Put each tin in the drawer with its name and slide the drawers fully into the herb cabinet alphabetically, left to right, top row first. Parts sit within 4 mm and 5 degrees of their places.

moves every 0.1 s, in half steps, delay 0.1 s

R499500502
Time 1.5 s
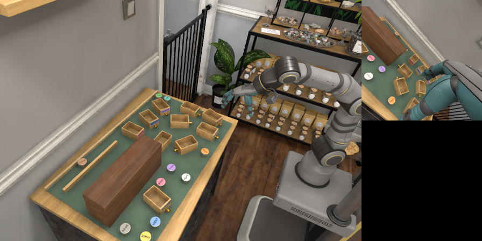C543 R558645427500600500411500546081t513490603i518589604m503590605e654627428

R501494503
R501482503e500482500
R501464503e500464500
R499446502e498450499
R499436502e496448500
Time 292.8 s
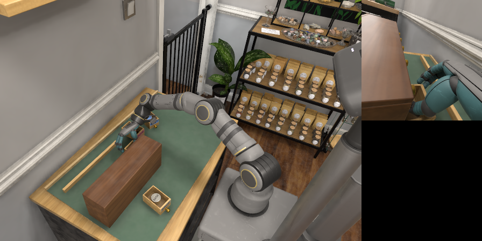C543 R458715438508586450409486460038t512514604i518564606m504564605e535651431

hold
R495498504501500503500
R491494506502500504500
R487482508504500505500
R487470508504500505500
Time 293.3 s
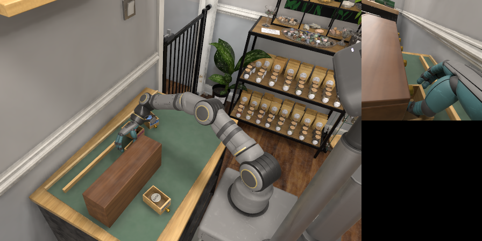C543 R457714439507587451410484460038t512514604i518564606m504564605e535652431

R485462509508504503500
R481464511512508500500
R470474516521518501500
R463490521524524504500
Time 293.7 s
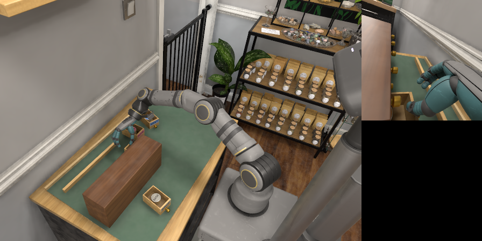C543 R453708441504590457408486463038t512514604i518564606m504564605e534648429

R460508524525530502500
R460524524523530498500
R470538521518528495500
R480548513513522494500
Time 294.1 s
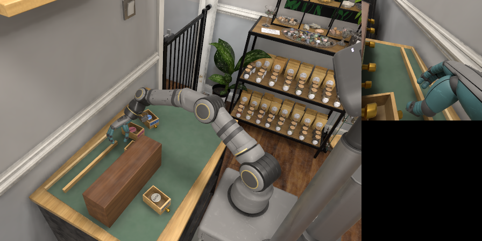C543 R446712446498595470403491478038t512514604i518564606m504564605e533645426

R490546508508514495500
R495536504505508496500
R499522502
hold
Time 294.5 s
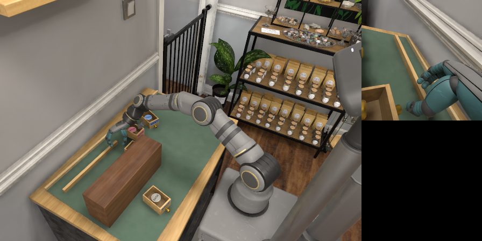C543 R445718447499596473401494484038t512514604i518564606m504564605e532647426

hold
hold
R514500493495502490500
R530504484490502479500
R546506473482502469500
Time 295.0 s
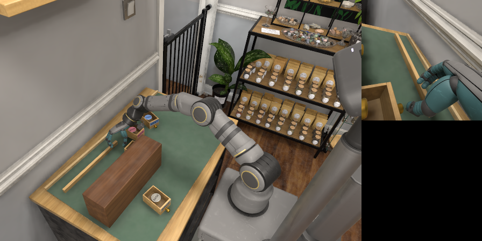C543 R446719446501596472401497485037t512514604i518564606m504564605e531646425

R553508470480500465500
R546506473482500469500
R534504481486500477500
R520502491
